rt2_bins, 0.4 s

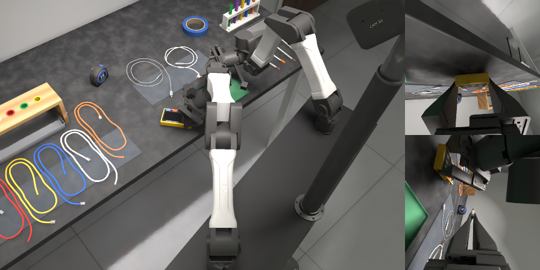R 500 -189 117, 56 82 -6, 3 6 100, 5. L 456 -61 26, 57 35 -74, -50 87 3, 65. Camera -68 637 1126, 33 -49 -81, -79 -61 6

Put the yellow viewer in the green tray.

0 128 128 128 128 128 128 255 140 147 178 106 141 92 69
